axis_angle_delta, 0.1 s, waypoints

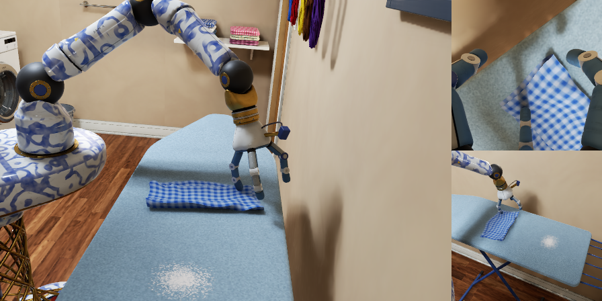R 359 -514 922, 7 -37 -92, -93 30 -20, 113, tips 0 -62 147, 54 31 147, -61 32 146. Camera -280 -1064 1358, 63 67 -39, 75 -66 7

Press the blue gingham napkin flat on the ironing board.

position: -0.1 0.4 4.5; rotation: 0.71 -0.07 -0.70 0.5; gripper: 11.0; thumb: 0.0 0.0 0.0; index: 0.0 0.0 0.0; middle: 0.5 -0.1 0.1
